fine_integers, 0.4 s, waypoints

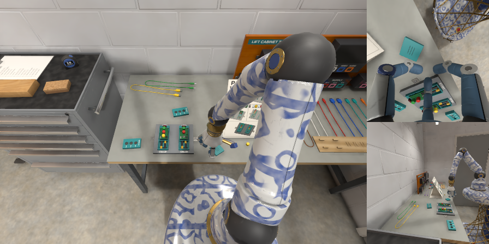R 378 30 66, 0 0 -100, -50 87 0, 24, tips 0 -20 132, 18 10 132, -17 10 132. Base. Camera 12 151 795, 58 0 -82, 0 -100 0
37781,3040,6627,-8113,30328,24,2383,0,-1968,13238,1754,975,13235,-1720,1022,13235,0,0,0

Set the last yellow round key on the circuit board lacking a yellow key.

42145,-10993,6635,-7971,30335,54,2338,0,-1983,13243,1719,975,13229,-1735,1020,13229,10,-5,-1
